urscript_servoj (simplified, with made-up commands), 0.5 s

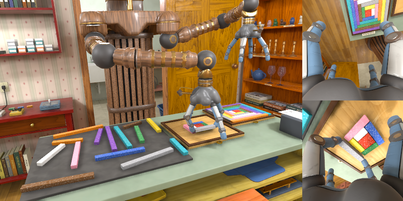R joints 6 84 -92 75 84 -86 -22, 711 134 46, 0 0 -100, -3 100 0, 99, tips 0 -58 179, 126 0 171, 0 60 179, -127 0 171. L joints 97 103 -76 118 108 -96 148, 465 553 297, 0 0 -100, 57 -82 0, 195, tips 0 110 179, 110 0 179, 0 -110 179, -110 0 179. Torso joints 318. Camera 1461 -349 418, -91 30 -27, 32 95 -4
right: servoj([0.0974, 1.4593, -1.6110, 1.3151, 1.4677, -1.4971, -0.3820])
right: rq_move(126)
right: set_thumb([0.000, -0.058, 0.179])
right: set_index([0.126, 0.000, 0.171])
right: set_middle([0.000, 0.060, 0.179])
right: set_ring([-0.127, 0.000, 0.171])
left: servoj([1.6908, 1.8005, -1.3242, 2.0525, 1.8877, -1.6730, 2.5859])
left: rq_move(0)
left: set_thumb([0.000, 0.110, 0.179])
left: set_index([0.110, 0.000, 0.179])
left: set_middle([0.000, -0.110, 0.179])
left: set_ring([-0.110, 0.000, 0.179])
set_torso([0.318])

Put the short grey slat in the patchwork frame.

right: servoj([0.0976, 1.4494, -1.6298, 1.3189, 1.4611, -1.4768, -0.3756])
right: rq_move(145)
right: set_thumb([0.000, -0.054, 0.178])
right: set_middle([0.000, 0.053, 0.178])
left: servoj([1.6910, 1.7995, -1.3255, 2.0536, 1.8862, -1.6720, 2.5862])
